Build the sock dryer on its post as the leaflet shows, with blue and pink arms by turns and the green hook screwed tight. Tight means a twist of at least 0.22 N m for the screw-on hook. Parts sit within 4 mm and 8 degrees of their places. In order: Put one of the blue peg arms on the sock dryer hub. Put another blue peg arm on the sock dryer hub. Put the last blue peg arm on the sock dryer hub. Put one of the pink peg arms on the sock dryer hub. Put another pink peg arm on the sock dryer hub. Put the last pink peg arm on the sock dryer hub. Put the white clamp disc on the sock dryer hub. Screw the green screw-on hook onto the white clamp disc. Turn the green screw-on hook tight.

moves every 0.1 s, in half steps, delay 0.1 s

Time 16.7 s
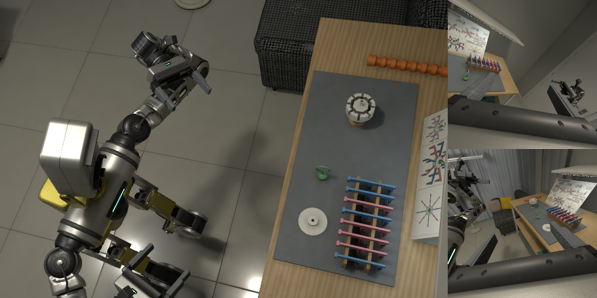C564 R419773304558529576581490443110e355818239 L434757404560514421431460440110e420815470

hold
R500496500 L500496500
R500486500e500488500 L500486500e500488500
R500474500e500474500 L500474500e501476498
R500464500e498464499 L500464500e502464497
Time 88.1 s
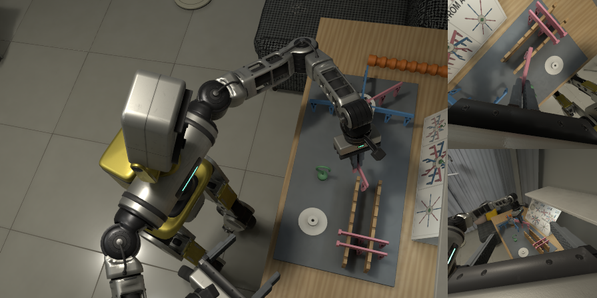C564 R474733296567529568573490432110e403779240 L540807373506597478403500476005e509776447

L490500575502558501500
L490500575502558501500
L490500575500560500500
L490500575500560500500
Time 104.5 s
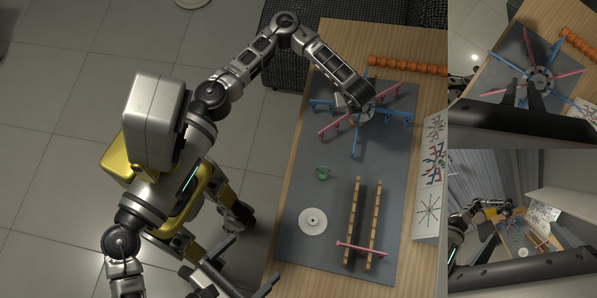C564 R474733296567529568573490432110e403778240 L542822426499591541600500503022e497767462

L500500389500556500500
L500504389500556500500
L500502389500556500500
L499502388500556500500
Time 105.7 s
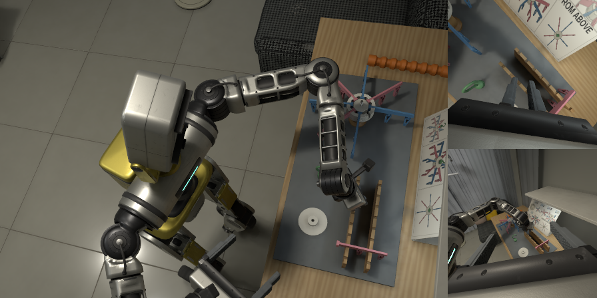C564 R474733296567529568573490432110e403778240 L542822351540591512529500404022e520765418

L495506386498556499500e501500435
L496514388498556499500e498508436
L496524406498548499500e495512446
L496532427498536499500
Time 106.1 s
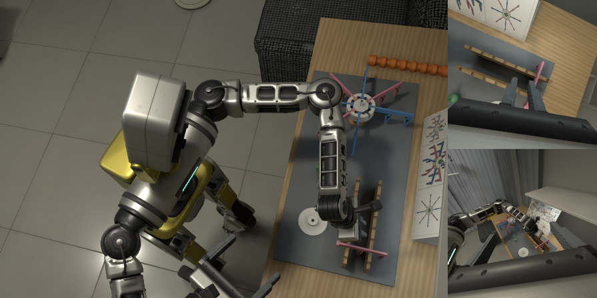C564 R474733296567529568573490432110e403778240 L541825326542590495487501401022e520765402

L498532460498520499500
L502526487
L501516498
L500508500499500502500
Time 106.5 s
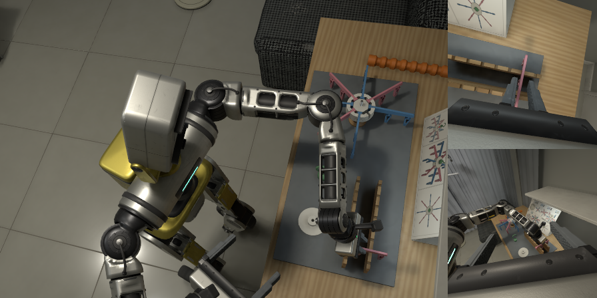C564 R474733296567529568573490432110e403778240 L541831318542590489474500403022e519768396

hold
L502500501500500500500
hold
hold
L500512500
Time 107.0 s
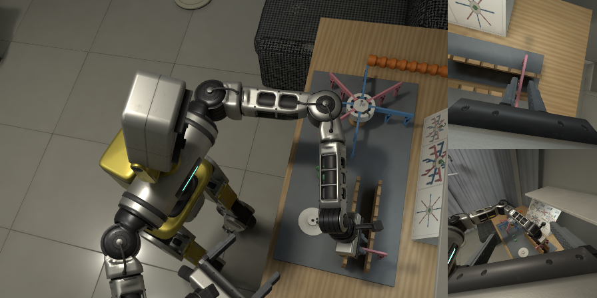C564 R474733296567529568573490432110e403778240 L541831318541590489474500403022e519769396

L500524500
L500536500
L500538500
L500530500
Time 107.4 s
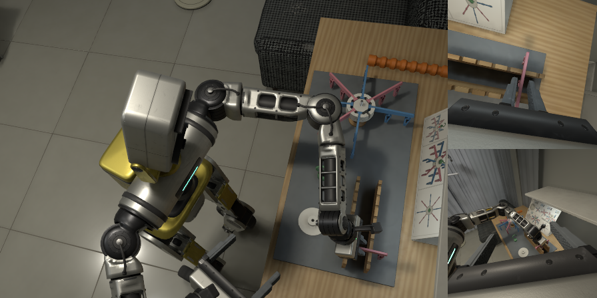C564 R474733296567529568573490432110e403778240 L541837318541590489474500403022e519771395

L500518500
L499510502
hold
L500500500
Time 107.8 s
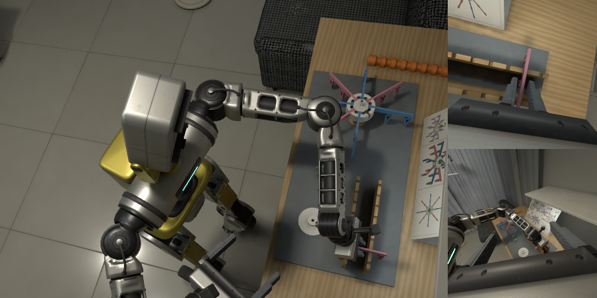C564 R474733296567529568573490432110e403778240 L541841319542590489474500403022e519774395

L500500500500500500478
hold
hold
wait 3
L500486500
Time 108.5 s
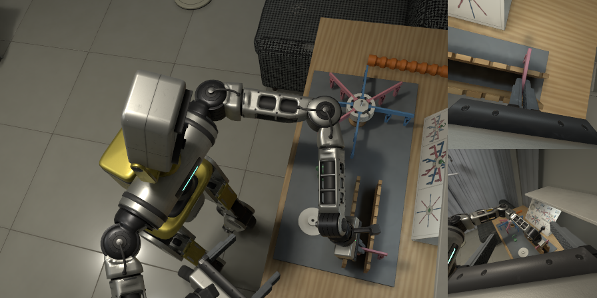C564 R474733296567529568573490432110e403778240 L541841319542590489474500403005e519774395

L500468500
L500442500
L502420501
L502404501
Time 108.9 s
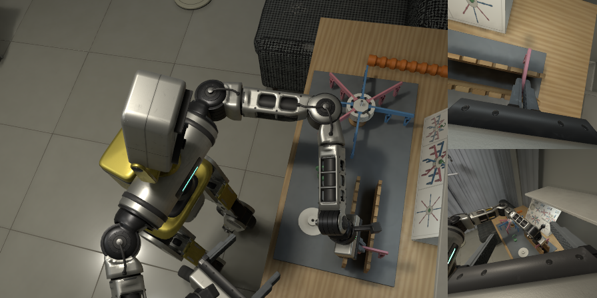C564 R474733296567529568573490432110e403778240 L541832319542590489474500403005e519768396

L503398507500502500500
L508412534500508500500e503450546
L518434566500516500500
L525460587500522500500
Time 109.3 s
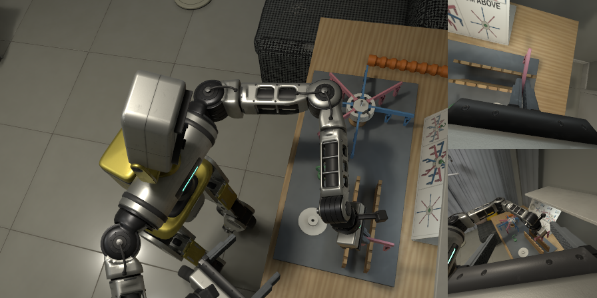C564 R474734295567529568573490432110e403778240 L542813322541590487471500404005e520760401

L529480597502524501500
L529492600502524501500
L528496601500524500500
L530500602500524500500
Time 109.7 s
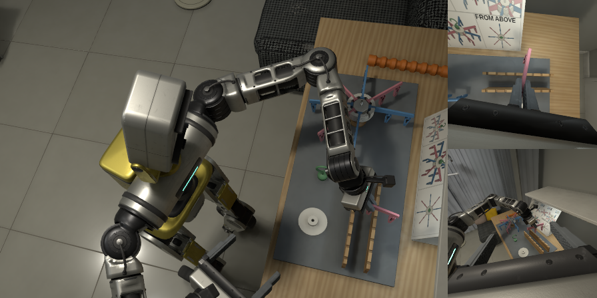C564 R474733296567529568573490432110e403778240 L548807342538590481455500411005e518759425

L530502602500524500500
L528502601502524501500
L528500601502524501500
L528500601500524500500
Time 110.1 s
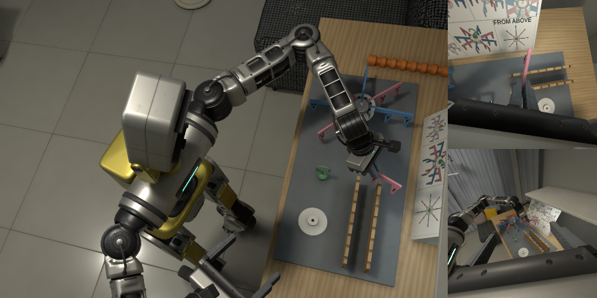C564 R474733296567529568573490432110e403778240 L554807365534590474439500421005e509762447

L528500601500524500500
L528502601500526500500
L528504601501526498500
L528512601501524498500
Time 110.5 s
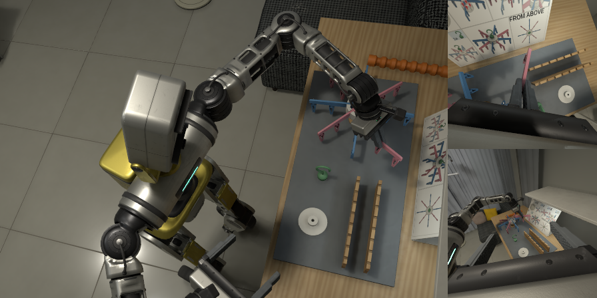C564 R474733296567529568573490432110e403778240 L560807388528590467425499434005e498765461

L526524597502524501500
L522550578502520501500
L516574554501514498500
L508580527
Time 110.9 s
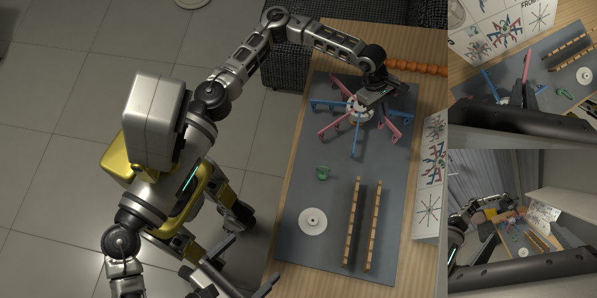C564 R474733296567529568573490432110e403778240 L565813408522590463415499447005e492766467

L502572508
L500552500
L500532500
L498516499
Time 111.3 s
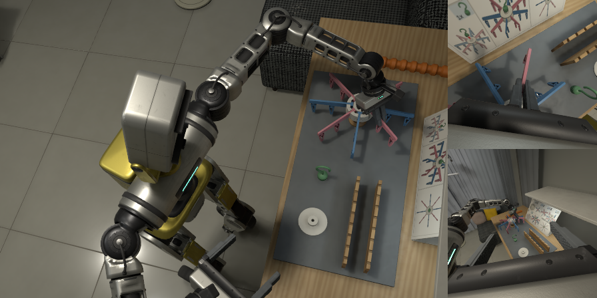C564 R474733296567529568573490432110e403778240 L566829412522590463414500450005e492768467

L498506499
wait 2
L500500500
L500502500
L502506501
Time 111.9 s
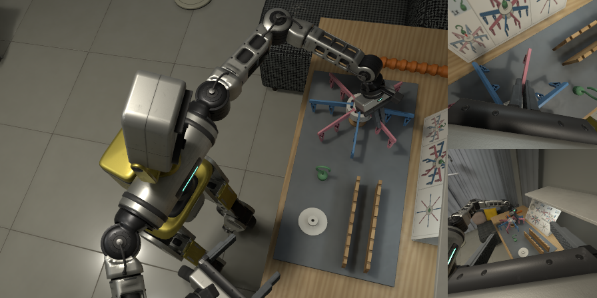C564 R474733296567529568573490432110e403778240 L566831412522590463414500450005e492768467

L503506499
L501506498
L500506500
L499508502
